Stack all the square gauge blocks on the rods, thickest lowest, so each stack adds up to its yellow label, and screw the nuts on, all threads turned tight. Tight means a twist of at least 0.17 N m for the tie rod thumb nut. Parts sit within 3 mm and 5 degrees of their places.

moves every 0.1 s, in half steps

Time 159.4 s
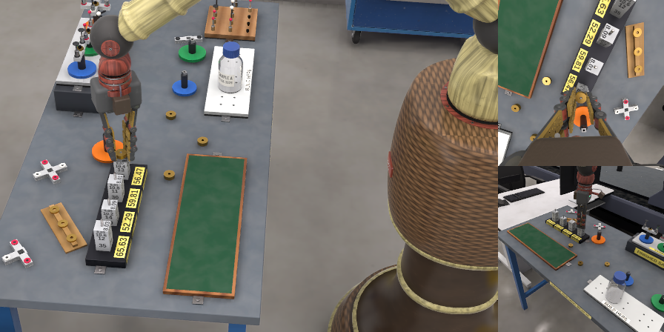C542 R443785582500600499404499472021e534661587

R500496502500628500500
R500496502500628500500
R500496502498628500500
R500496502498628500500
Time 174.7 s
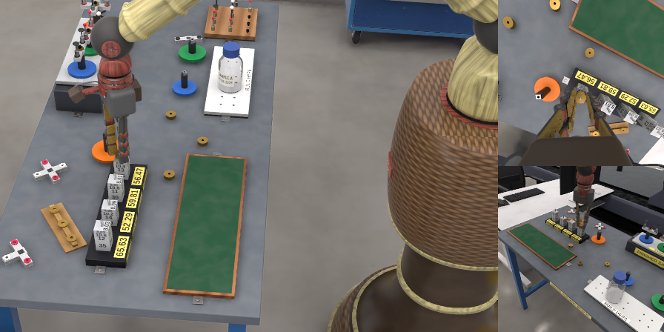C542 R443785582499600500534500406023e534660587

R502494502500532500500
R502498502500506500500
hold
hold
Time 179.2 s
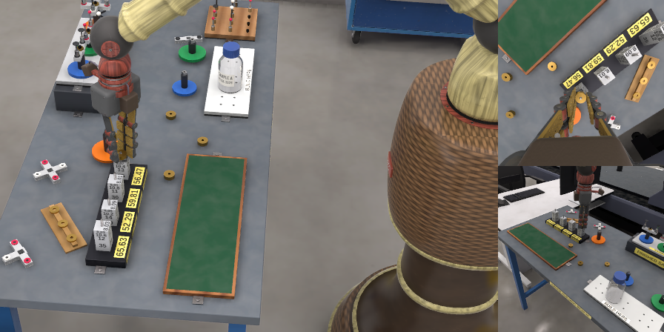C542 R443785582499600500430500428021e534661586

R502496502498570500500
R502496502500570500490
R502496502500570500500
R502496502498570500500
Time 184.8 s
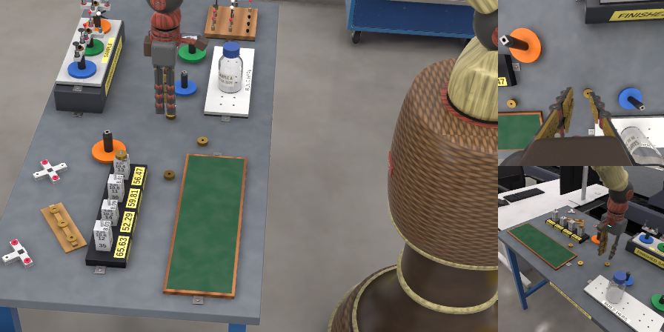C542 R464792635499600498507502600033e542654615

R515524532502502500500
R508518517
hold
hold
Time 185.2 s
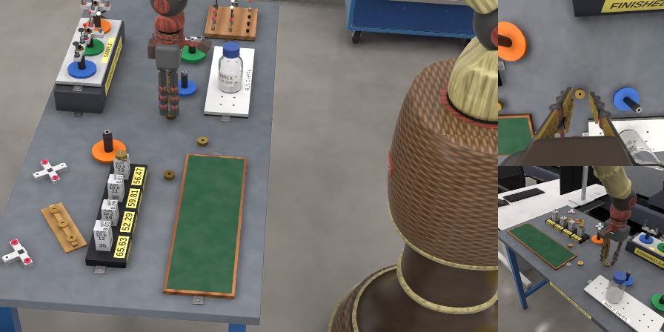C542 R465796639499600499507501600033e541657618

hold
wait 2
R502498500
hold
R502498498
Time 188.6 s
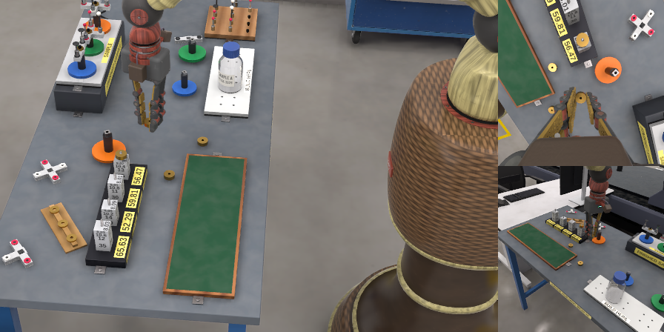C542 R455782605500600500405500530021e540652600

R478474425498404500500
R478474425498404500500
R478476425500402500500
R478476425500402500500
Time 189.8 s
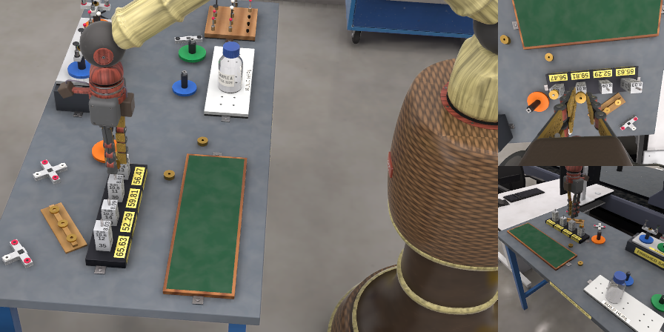C542 R442777564500600501490501400021e535659577

hold
R502500502
hold
hold
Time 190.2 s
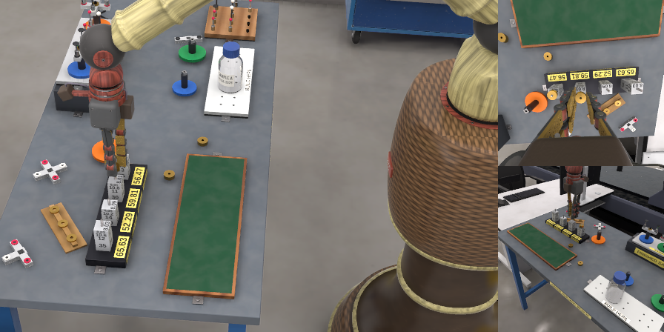C542 R442778564500600500490500400021e535660577

hold
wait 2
R503494504
hold
R503494504
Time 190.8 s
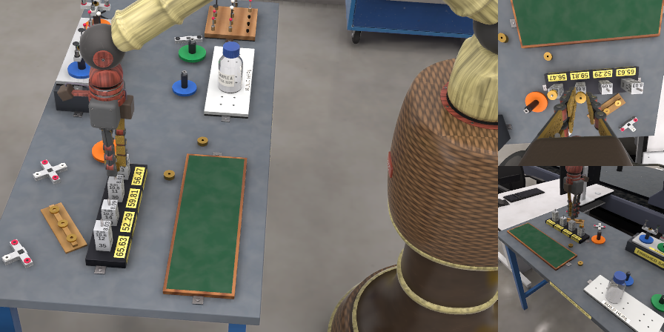C542 R442778564500600500490500401021e535660577

hold
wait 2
R502498502
R503502504
R503506504
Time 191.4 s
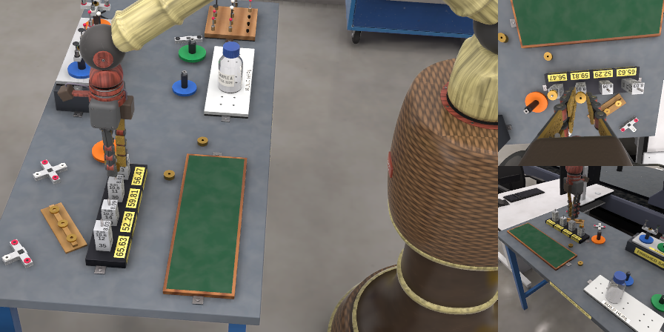C542 R442779564500600500490500401021e535660577

R502508502
R502506502
R502506502
R502510502
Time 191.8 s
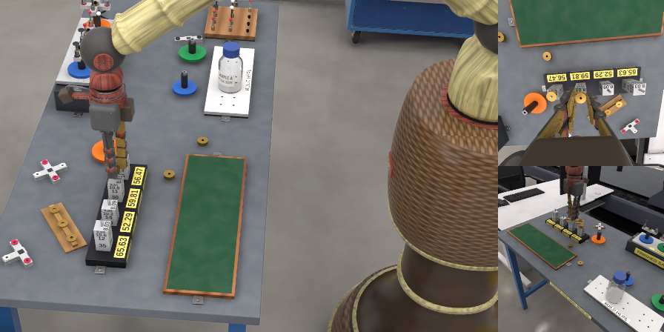C542 R442780564500600500490500401021e534661577

R502514502
R502512502
R502504502
R502498502498500502500
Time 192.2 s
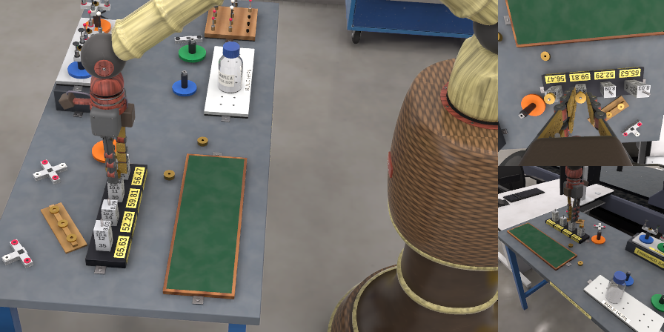C542 R442783564500600500490500401021e534663577

hold
hold
R500496502500548500500
R500496502498598500500
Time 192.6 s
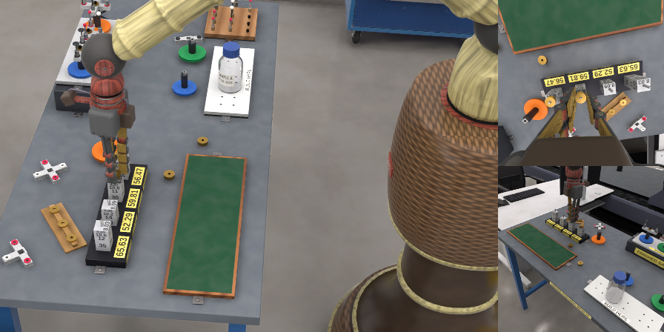C542 R442783564500600500470500405021e534663577

R501496504498626500500
R501496504498628500500
R501496504500628500500
R501498504500628500500
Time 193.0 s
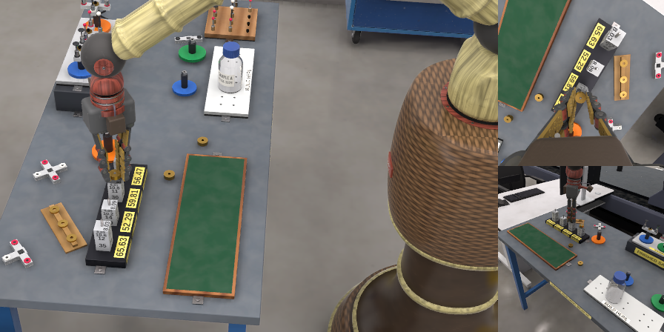C542 R442783564500600499407500464021e533663578

R501498504500628502500
R503498504500628502500
R503498504498628500500
R503498504498628500500
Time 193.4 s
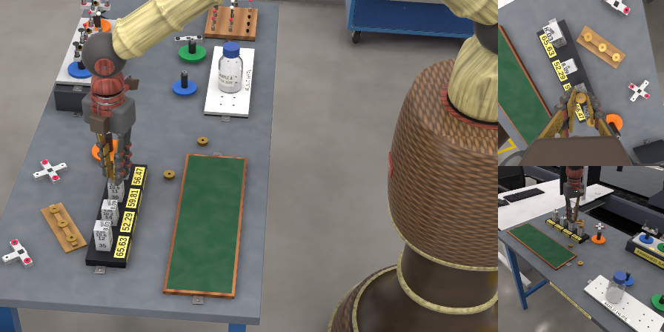C542 R442783564500600499413500550021e534663578

R503498504500628500500
R503498504500628500500
R503498504500628500500
R503498504498628500500
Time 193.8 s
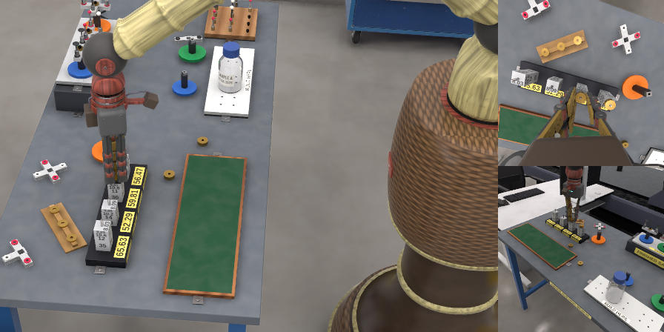C542 R442783565499600499485501599021e534662578

R503498504498628500500
R503500504500628500500
R502500502500628500500
R502500502498628500500
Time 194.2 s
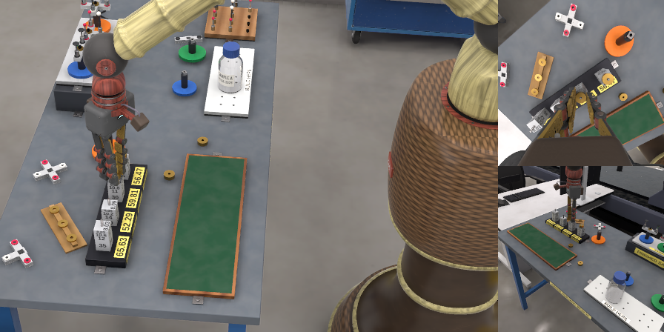C542 R443783565499600500568501574021e534662578

R502498502498628500500
R502498502498628500500
R502498502500628502500
R502498502500628502500
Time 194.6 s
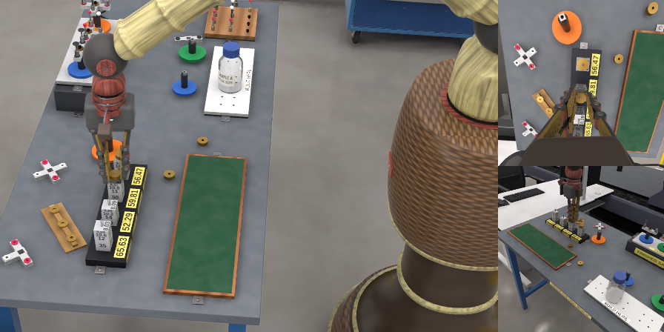C542 R443783564499600500600501494021e534662578

R502498502498628500500
R500498502498630500510
R500498502500630500509
R500498502500620500500
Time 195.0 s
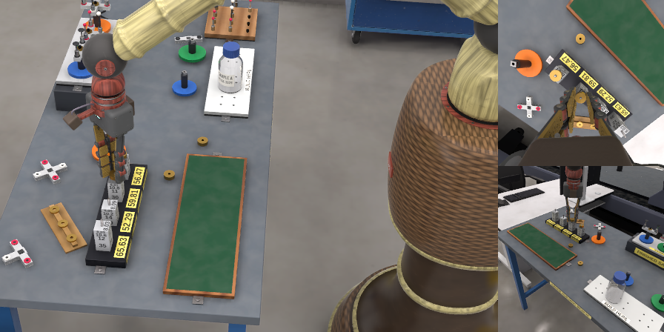C542 R443783564500600500557500418021e534663578

R500498502500578502500
R500498502500532502500
hold
R504496501
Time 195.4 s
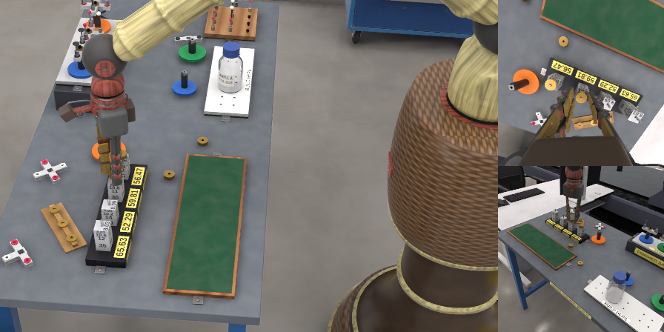C542 R442784564499600500536500407030e534663577

hold
hold
hold
R502496502500450500500
R502496502500400500500
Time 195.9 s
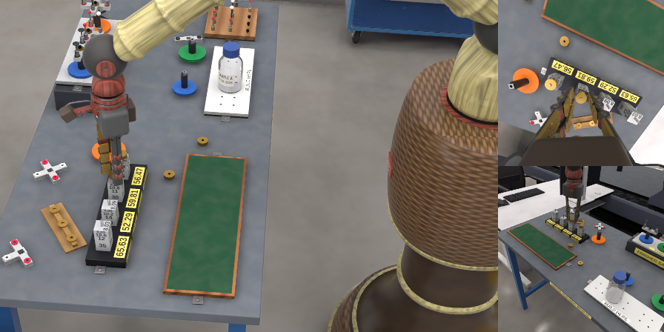C542 R442784564499600500546500411030e534662577

R502496502500374500500
R505496503500374500500
R505496503500372500500
R503496504500372500500
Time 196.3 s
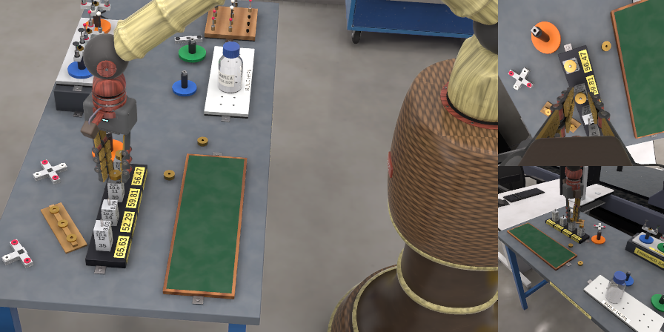C542 R443784565499600500598501479030e534662578

R500496502500372500500
R500496502500372500500
R502496502500372502500
R503496504500372502500
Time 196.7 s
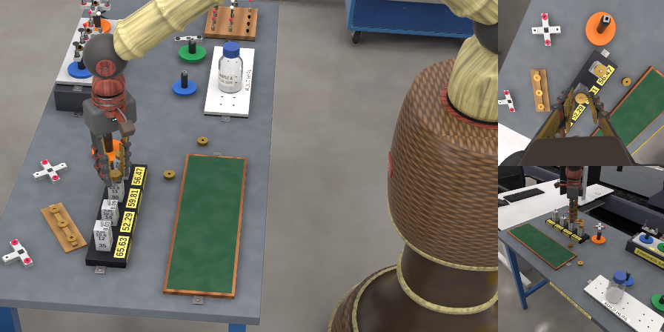C542 R442784565499600499577501563030e534662578

R503496504500372500500
R500496502502372500500
R500496502502372500500
R502496500500372502500
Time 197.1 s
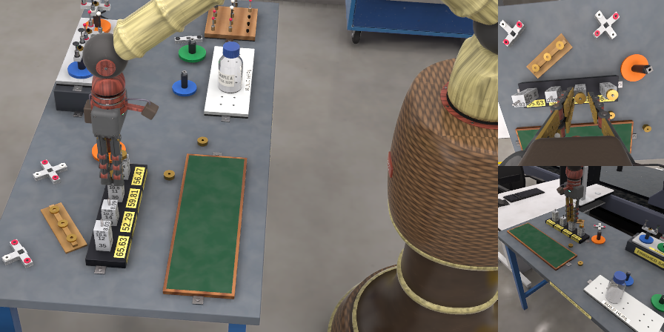C542 R442784565499600499499501600030e534663578

R502496502500372500500
R502496502500372500500
R502496502500372500500
R502496502500372502500
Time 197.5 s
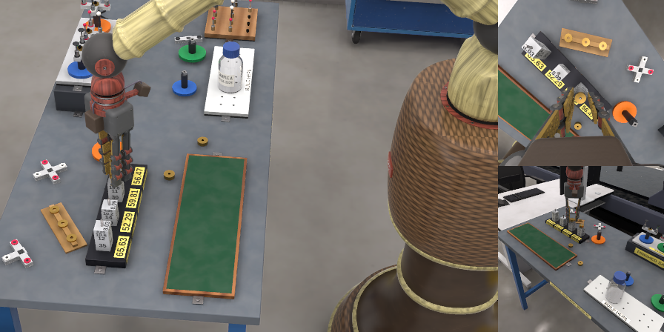C542 R442784565500600499421501562030e534663578

R502496502500372502500
R502496500500372502500
R502496500500372500500
R502496502502372500500
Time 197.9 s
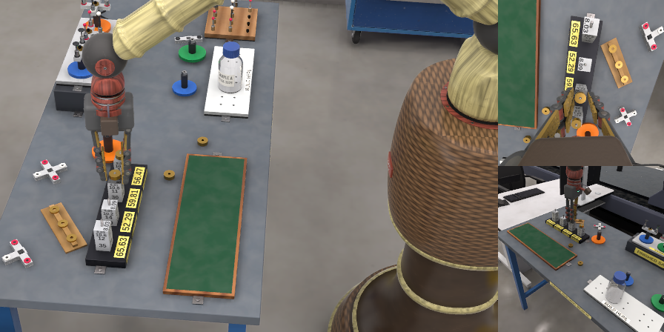C542 R442783564500600499403499477030e534663578

R502496502502372502500
R504496501500372502483
R504496501500372500500
R504496501500380500500
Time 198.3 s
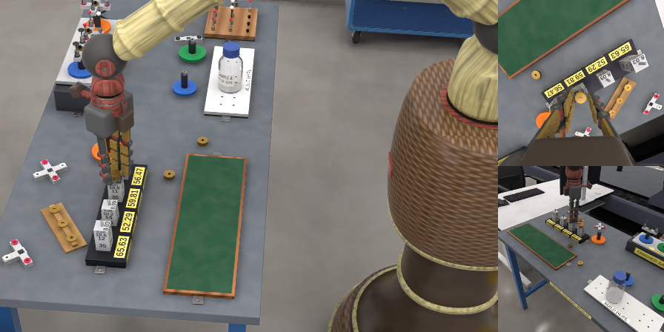C542 R442783564500600499457499410030e534663578

R502496502500422500500
R502496502500468500500
R502496502500494500500
hold
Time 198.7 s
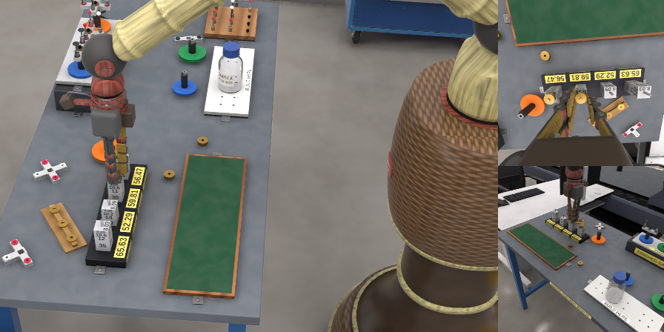C542 R443784564500600500491500400022e534663577

hold
hold
hold
R500496502498550500500
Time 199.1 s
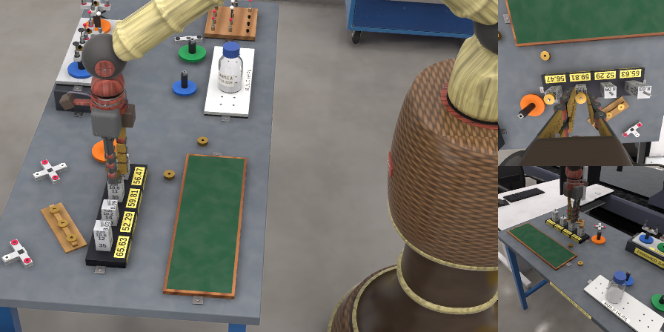C542 R443784564500600500491500400021e534663577

R500496502498600500500
R500496502498626500500
R500496502500628500500
R500496502500630500500
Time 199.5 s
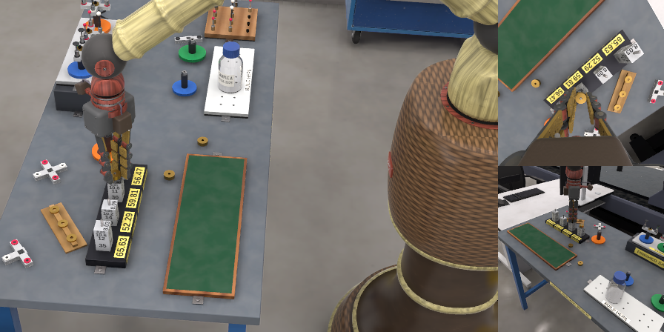C542 R442784564500600499425500434021e533663578

R500496502498630500500
R501496504498630500500
R501496504500628500500
R501496504500628500500
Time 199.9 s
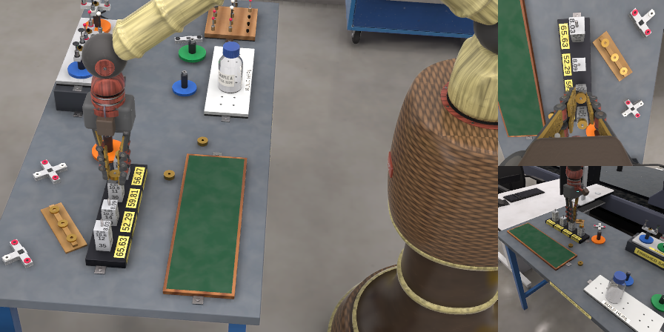C542 R442784564500600499402500518021e534663578

R501496504500628500490
R503496504498630500500
R503496504498630500500
R503496504498628500500
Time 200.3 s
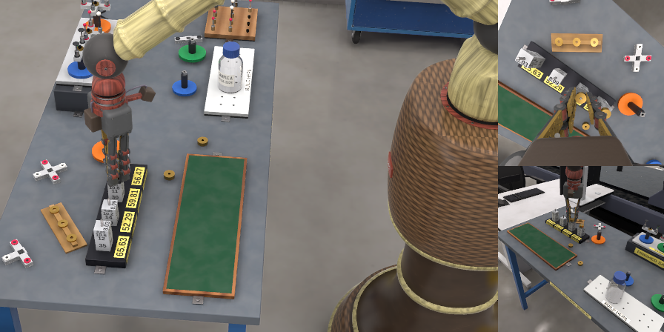C542 R442784564499600499453501588021e534662578

R503496504500628500500
R503496504498628500500
R503496504498628500500
R503496504498628500500
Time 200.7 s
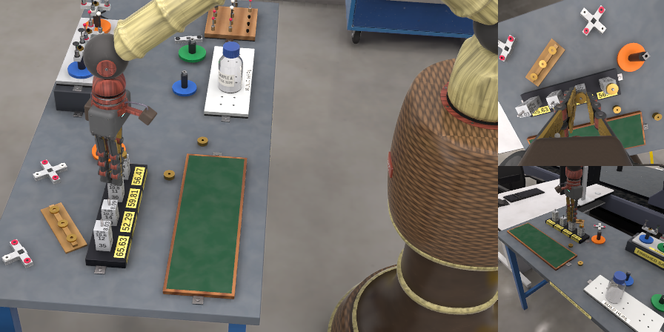C542 R442784565499600499539501592021e534662578

R505496503498628500500
R504496501498628500500
R504496501498628500500
R502496502498628500500
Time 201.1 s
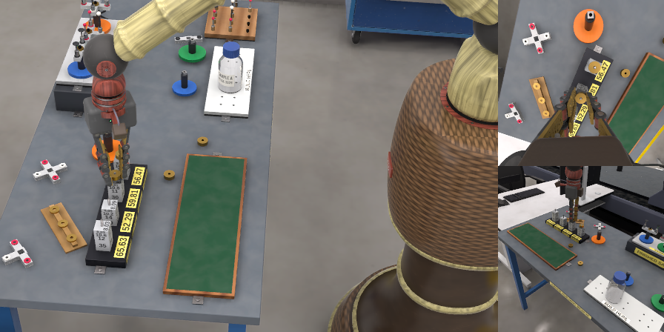C542 R442784565499600500596501527021e534662578

R502496502498628500500
R502496502498628500500
R502496502500628500510
R502494502500628500509
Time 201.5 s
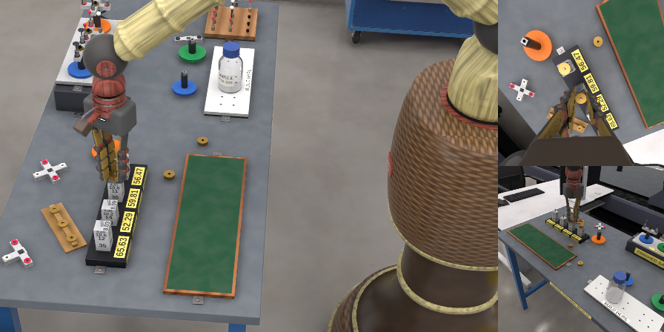C542 R443784564499600500581500442021e534663578

R502494502498620500500
R502494502498580500500
hold
R502498502500506500500
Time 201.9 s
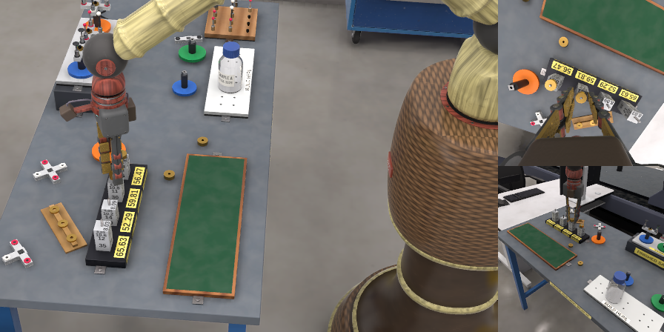C542 R443783565499600499536499407030e534662578

hold
hold
hold
hold
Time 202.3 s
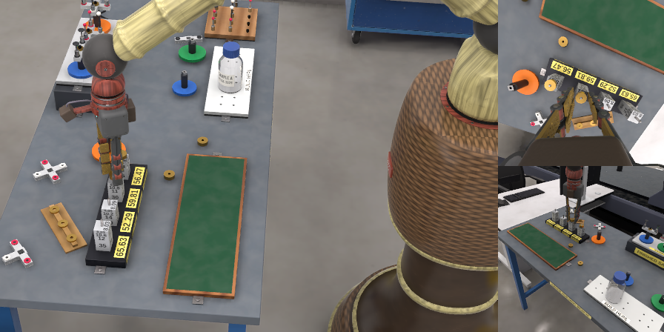C542 R442784564499600499536500407030e534663578

R502496502500450500500
R502496502500400500500
R502496502500374500500
R504496501500372502500
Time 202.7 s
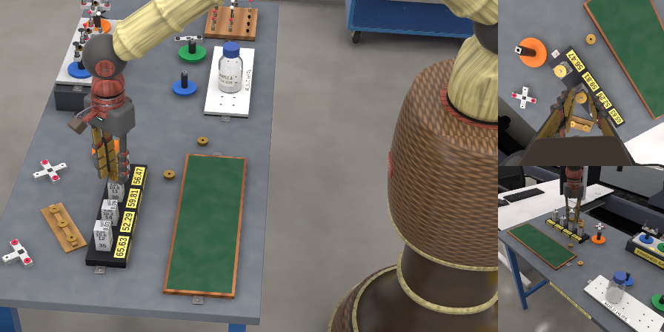C542 R442784564500600499585500448030e534663578

R505496503500372502500
R505496503502372502500
R501494504502372500500
R500496502500372500500
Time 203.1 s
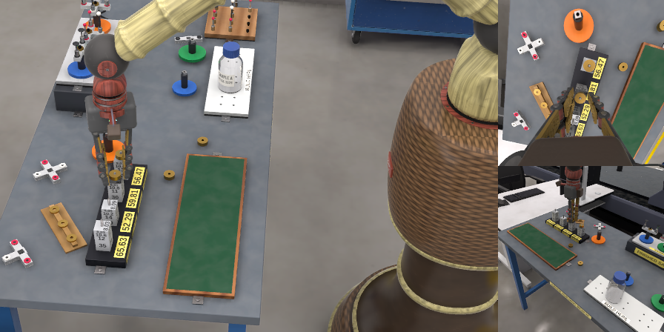C542 R443784565499600500594501534030e534662578

R500496502500372500500
R502496502500372500500
R502494502500372500500
R502496502500372500500
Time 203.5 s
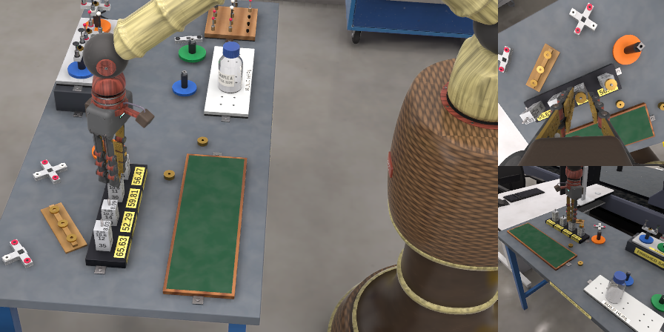C542 R442783565499600499532501595030e534662578

R502498502500372502500
R500496502500372502500
R502496502502372500500
R500496502502372500500
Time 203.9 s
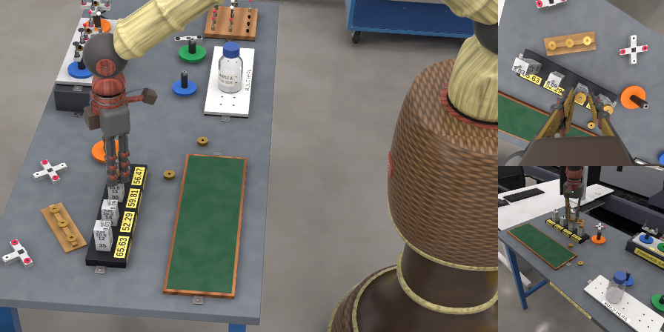C542 R442783565499600499446500584030e534662578

R502496502500372500500
R502496502500372500500
R502496502500372502500
R502496500500372502500
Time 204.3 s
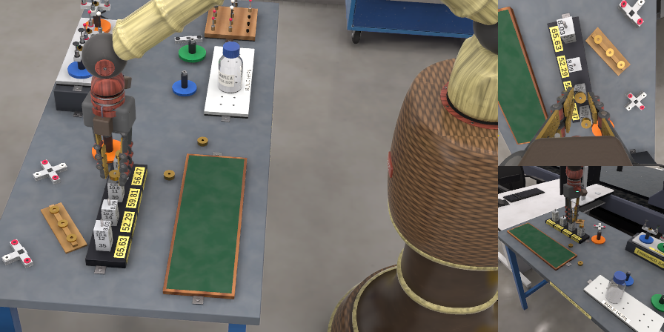C542 R442784564499600499401499510030e534663578

R502496500500372500500
R504496501500372500500
R504498501500372500500
R502496502500372502483
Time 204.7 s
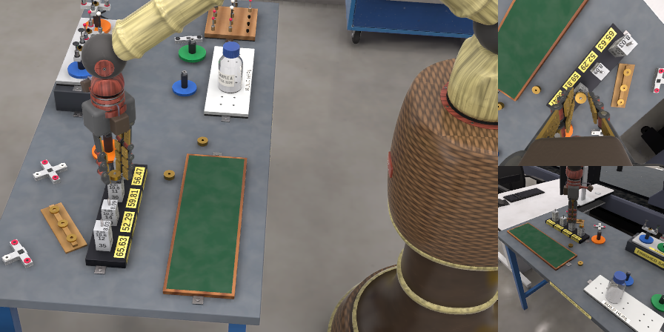C542 R442784564500600499430499429030e534663578

R502496502500372502500
R502496502500380502500
R502496502500422500500
R504496501500468500500
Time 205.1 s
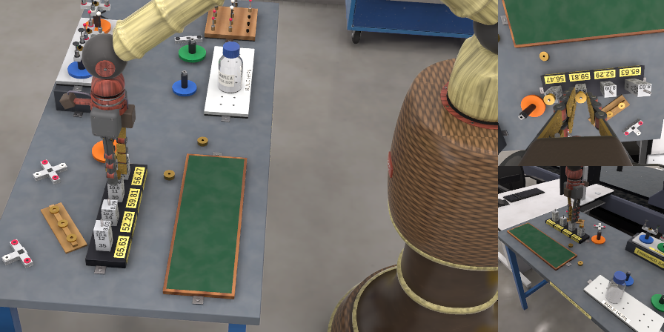C542 R442784564500600499490499401022e534663578

R502496502500494500500
hold
hold
hold
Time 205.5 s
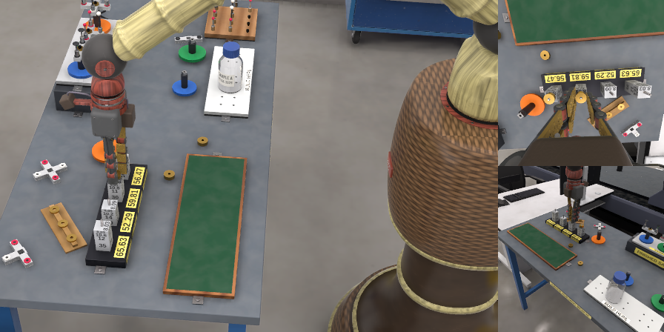C542 R442784564500600499491499400021e534663578

hold
R502496502500550500500
R502496502500600500500
R502496502500626500500
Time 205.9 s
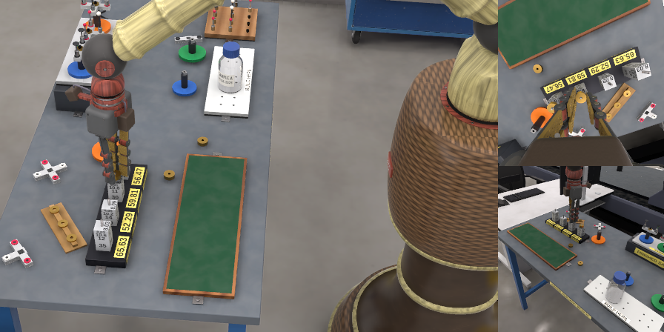C542 R442784564500600500450499414021e534663578

R502496502498628500500
R502496502498628500500
R502496502498628500500
R502496502498628500500
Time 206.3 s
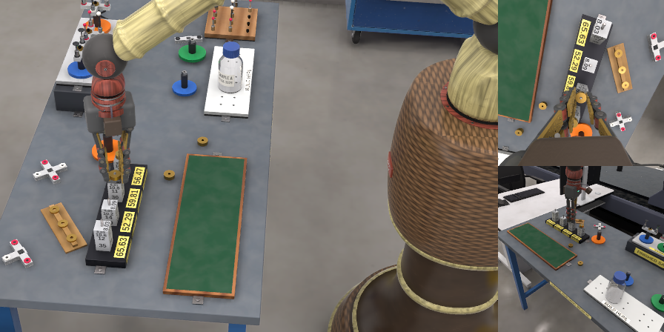C542 R442784565499600499401499485021e534663578

R502496502498628500500
R500494502498628500500
R500494502498628500500
R500494502498628500500
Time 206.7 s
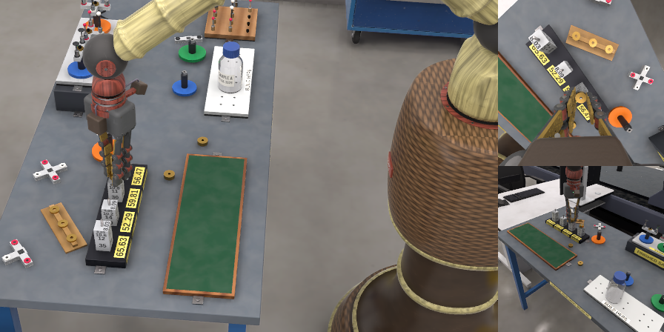C542 R443784565499600499427500568021e534663578

R500494502498628500500
R502494502498628500500
R502494502498628500500
R502494502498628500500
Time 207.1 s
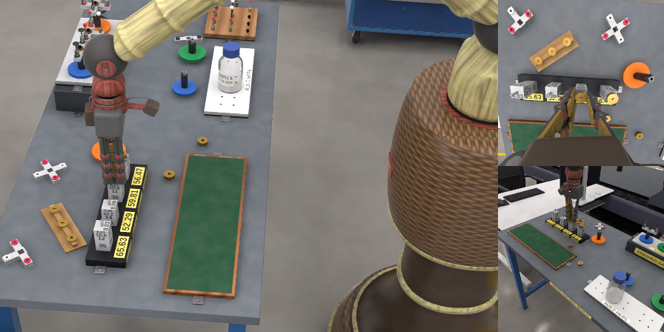C542 R443784564499600500507500600021e534662578

R503494504498628500500
R503494504498628500500
R503494504498628502500
R503494504498630502500
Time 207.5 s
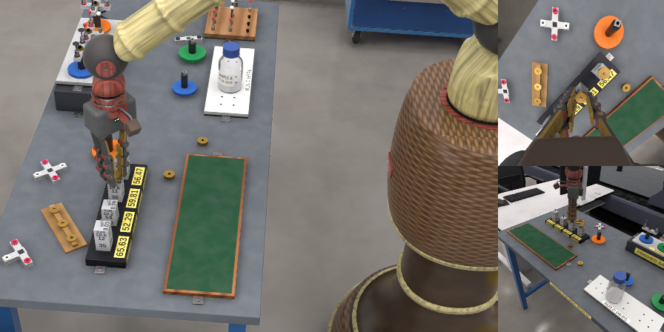C542 R443784564499600500582501557021e534662578

R503494504498630500500
R503494504498628500500
R503494504500628500500
R504494501500628500500
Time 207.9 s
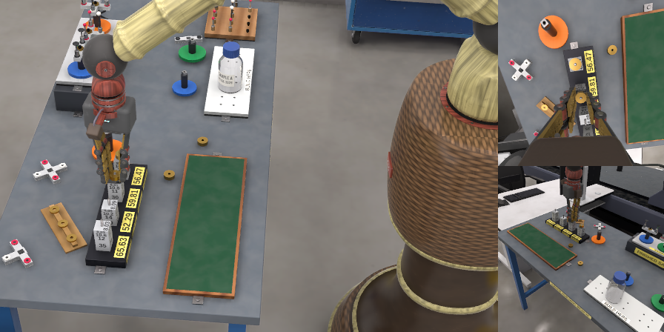C542 R442784564499600500596500471021e534662578

R504494501500628500510
R504494501500628500509
R504494501500620500500
R504494501500578500500
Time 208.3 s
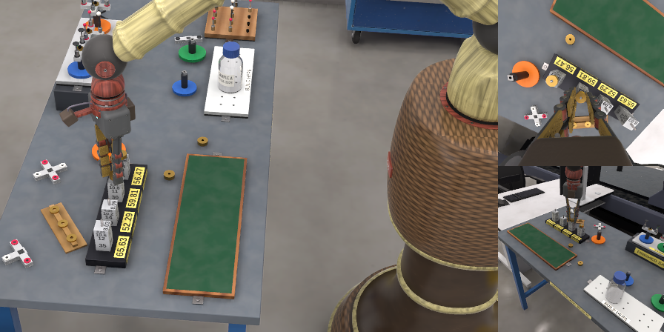C542 R442784564500600500542500409022e534663577

R504494501500532500500
hold
hold
hold
